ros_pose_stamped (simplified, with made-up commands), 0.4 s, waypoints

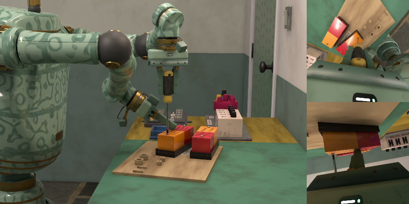R 505 57 88, 81 15 -56, -18 98 0, 0. L 499 -6 208, 0 0 -100, -93 -37 0, 30. Base. Camera 691 -1354 414, -17 97 -17, 99 17 0
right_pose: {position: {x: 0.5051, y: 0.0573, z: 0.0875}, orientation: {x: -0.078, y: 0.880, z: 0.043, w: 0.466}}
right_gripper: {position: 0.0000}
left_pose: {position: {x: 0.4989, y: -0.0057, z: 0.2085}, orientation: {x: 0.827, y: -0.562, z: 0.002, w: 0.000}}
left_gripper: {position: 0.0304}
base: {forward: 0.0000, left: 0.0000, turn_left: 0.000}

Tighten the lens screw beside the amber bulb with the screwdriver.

right_pose: {position: {x: 0.5052, y: 0.0563, z: 0.0784}, orientation: {x: -0.079, y: 0.886, z: 0.040, w: 0.455}}
left_pose: {position: {x: 0.5001, y: -0.0053, z: 0.2109}, orientation: {x: 0.836, y: -0.549, z: 0.001, w: -0.002}}
left_gripper: {position: 0.0208}
base: {forward: 0.0000, left: -0.0001, turn_left: 0.000}
